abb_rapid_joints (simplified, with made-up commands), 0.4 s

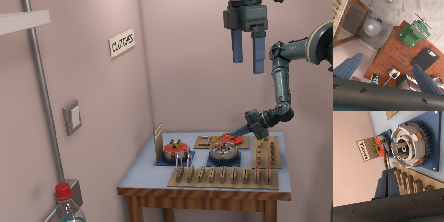R joints 29 80 -89 132 -31 -79 30, 356 -380 121, 83 -36 -43, -40 17 -90, 2. L joints 139 22 -127 58 -45 103 -154, 516 213 537, 0 0 -100, 0 100 0, 110. Torso joints 500. Base. Camera 823 1022 724, -14 -94 -31, -98 18 -9
T_ROB_R: MoveAbsJ [28.6,79.9,-89.3,132.3,-31.5,-78.7,30.4], v10, fine, tool0;
T_ROB_R: g_MoveTo 1.9;
T_ROB_L: MoveAbsJ [139.4,21.6,-127.5,58.2,-44.8,102.8,-153.6], v10, fine, tool0;
T_ROB_L: g_MoveTo 110.0;
Set_torso [500.4];
Set_base [0.0,0.0,0.0];

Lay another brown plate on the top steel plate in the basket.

T_ROB_R: MoveAbsJ [22.9,78.2,-92.6,123.4,-48.2,-83.1,41.2], v100, fine, tool0;
T_ROB_R: g_MoveTo 0.2;
